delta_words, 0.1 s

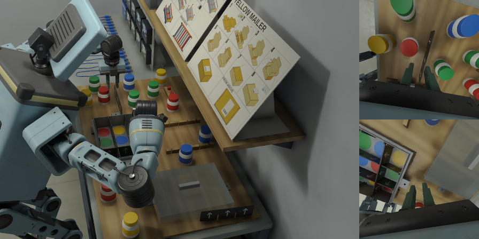R -48 1075 1136, -1 100 0, 84 1 -54, 18. L -221 1081 1587, 0 100 0, 96 0 28, 28. Base. Camera 1208, 5 62 78, 100 -8 0

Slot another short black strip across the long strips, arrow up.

R right 2 down 3 near 1 tipaway 0 L right 5 near 1 tipaway 0 B500500500
